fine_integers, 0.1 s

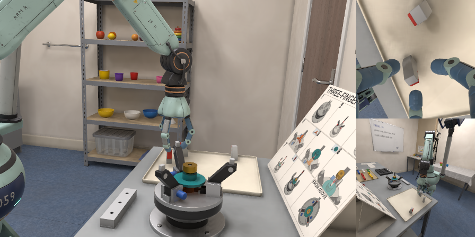R 408 266 64, 0 0 -100, 73 -69 0, 44, tips 0 -30 147, 26 15 147, -26 15 147. Base. Camera 595 -646 372, -18 95 -24, 98 20 4
40801,26623,6370,-28828,-12453,-85,4373,0,-2972,14654,2564,1474,14685,-2614,1533,14669,0,0,0

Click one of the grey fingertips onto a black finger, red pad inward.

40675,26542,4870,-28783,-12440,29,4381,0,-2978,14652,2488,1416,14694,-2626,1530,14664,2,-3,0
